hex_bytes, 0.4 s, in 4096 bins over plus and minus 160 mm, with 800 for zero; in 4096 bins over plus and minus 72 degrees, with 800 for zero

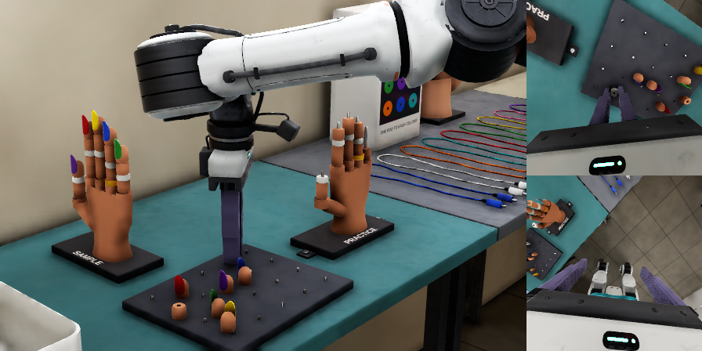R 441 205 1162, 0 100 0, 100 0 -9, 128. L -45 515 1157, 0 100 0, -11 0 -99, 19. Camera 553, 0 32 95, 100 0 0

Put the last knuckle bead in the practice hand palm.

8008008008008008000009286C8477800800752FFF
